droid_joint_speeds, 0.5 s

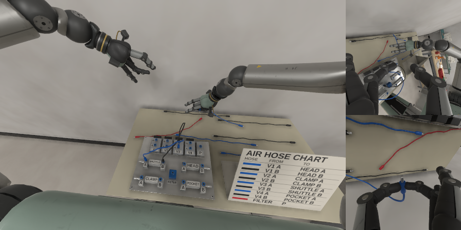R joints 109 32 -123 97 -42 7 59, 628 -100 1042, 26 32 -91, -18 94 28, 5, tips 0 -13 128, 23 78 145, 0 9 130, -23 80 145. L joints 133 61 -118 107 -37 40 -124, 563 151 1322, 21 -76 -61, -38 -64 66, 30, tips 0 25 145, 23 -102 129, 0 -23 147, -23 -103 129. Torso joints 830. Base. Head 6 49. Camera 133 9 1554, 65 7 -76, 10 -99 0

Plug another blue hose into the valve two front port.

[0.16, -0.04, -0.12, 0.04, 0.30, 0.06, -0.91, 1.00, 0.000, 0.000, 0.000, 0.000, 0.000, 0.000, 0.000, 0.000, 0.000, 0.000, 0.000, 0.000, 0.00, 0.00, 0.00, 0.00, 0.00, 0.00, 0.00, 0.76, 0.000, 0.000, 0.000, 0.000, 0.000, 0.000, 0.000, 0.000, 0.000, 0.000, 0.000, 0.000, 0.000, 0.000, 0.000, 0.000, 0.00, 0.00]
